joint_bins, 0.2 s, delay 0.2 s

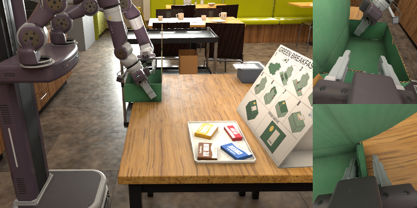R joints -14 39 20 109 31 -21 -19, 511 -118 38, 53 -6 -85, 0 -100 7, 34. L joints 16 63 13 85 -110 -79 14, 475 91 80, 1 -96 -29, -100 1 -10, 63. Torso joints 686. Base. Camera 559 -1409 520, -2 92 -38, 100 2 -2

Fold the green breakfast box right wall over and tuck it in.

127 133 122 129 147 129 108 0 128 128 128 128 128 128 128 177 128 128 128 128
